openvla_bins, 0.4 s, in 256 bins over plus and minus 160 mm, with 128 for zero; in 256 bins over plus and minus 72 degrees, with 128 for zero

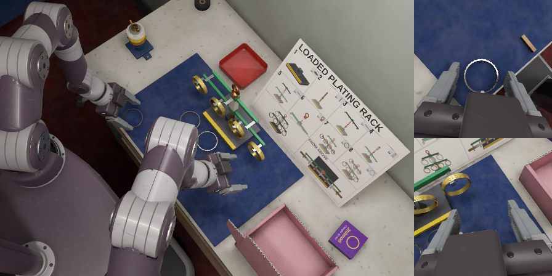R 80 97 1294, 64 4 77, 31 90 -31, 80. L -236 -73 1444, 50 39 77, -21 92 -33, 77. Base. Camera 1387, 1 -34 -94

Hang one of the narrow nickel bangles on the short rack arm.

128 128 128 128 128 128 218 132 133 141 128 128 128 208 128 128 128
